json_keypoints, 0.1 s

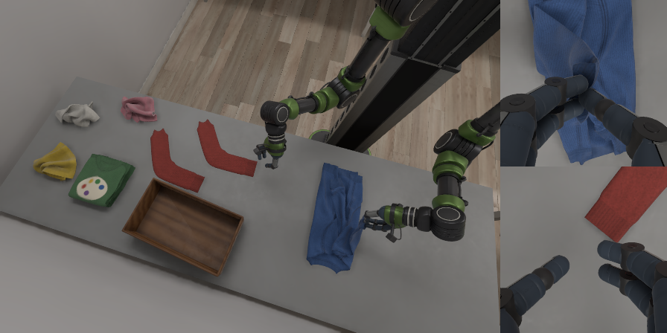R 451 -432 951, 19 -18 -97, -64 -77 2, 24, tips 0 -21 146, 12 20 146, -12 20 147. L 545 2 976, 13 -22 -97, -15 -97 20, 0, tips 0 5 146, 12 -5 147, -12 -6 147. Base. Camera 796 -367 1835, -32 -12 -94, -37 93 1
{"right": {"points": [428.4, -410.4, 1066.7, 465.0, -415.3, 950.4, 436.6, -449.1, 951.3], "thumb": [0.0, -21.2, 145.9], "index": [11.5, 20.3, 146.4], "middle": [-11.5, 20.0, 146.7]}, "left": {"points": [530.1, 28.6, 1091.7, 543.9, -7.4, 977.7, 547.0, 12.0, 973.7], "thumb": [0.0, 4.6, 145.6], "index": [11.5, -5.1, 147.0], "middle": [-11.5, -6.2, 147.2]}, "base": [0.0, 0.0, 0.000]}

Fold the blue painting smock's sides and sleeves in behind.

{"right": {"points": [428.4, -410.3, 1066.7, 465.2, -415.1, 950.4, 436.5, -449.2, 951.3], "thumb": [0.0, -21.1, 146.1], "index": [11.5, 20.2, 146.3], "middle": [-11.5, 20.6, 147.0]}, "left": {"points": [525.4, -4.4, 1098.0, 539.5, -44.5, 985.4, 543.5, -25.2, 980.8], "thumb": [0.0, -22.9, 128.6], "index": [11.5, 16.0, 135.0], "middle": [-11.5, 16.0, 135.0]}}
